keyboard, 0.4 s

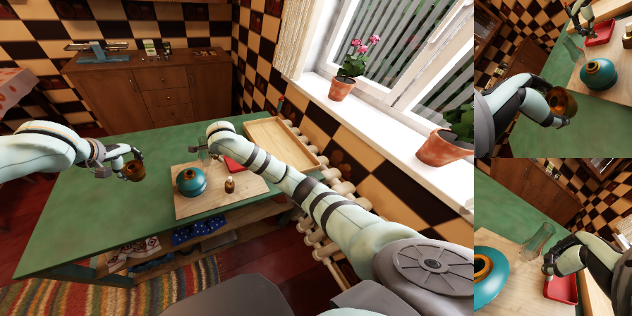R -73 441 422, -15 99 6, -8 -7 99, 11, tips 12 27 105, 18 50 106, 3 51 105. L -292 384 291, 0 100 0, -18 0 -98, 51, tips 12 -7 104, 18 -71 105, 3 -70 105. Base. Camera 1327, 4 74 67, 100 -5 0

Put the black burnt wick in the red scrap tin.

R> d33 f19 w24 i1 q4 l15 x11 L> x15 thumb 1 0 1
